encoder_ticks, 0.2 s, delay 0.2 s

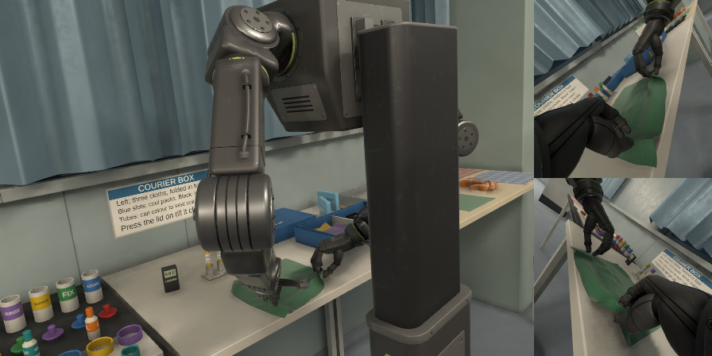R joints -19 43 -61 104 -72 -21 88, 195 -75 25, 23 21 -95, 69 65 32, 1, tips 13 37 102, 18 50 105, 3 51 105, -11 47 102, -23 49 92. L joints -37 32 -32 105 -14 -2 17, 195 97 25, 23 -21 -95, -70 64 -32, 5, tips 12 -31 104, 18 -48 105, 3 -49 105, -10 -47 102, -23 -49 92. Torso joints 912. Base. Camera -464 632 473, 76 -63 -19, -65 -75 -10
1835,2533,1359,3236,1227,1811,3047,1,13,37,102,18,50,105,3,51,105,-11,47,102,-23,49,92,1623,2415,1681,3239,1890,2029,2236,5,12,-31,104,18,-48,105,3,-49,105,-10,-47,102,-23,-49,92,912,0,0,2048

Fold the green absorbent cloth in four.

1842,2538,1352,3244,1260,1805,3021,19,12,24,104,18,54,105,3,54,105,-11,54,102,-23,56,92,1621,2417,1682,3246,1890,2026,2236,17,12,-25,104,18,-53,105,3,-53,105,-10,-55,102,-23,-56,92,912,0,0,2048
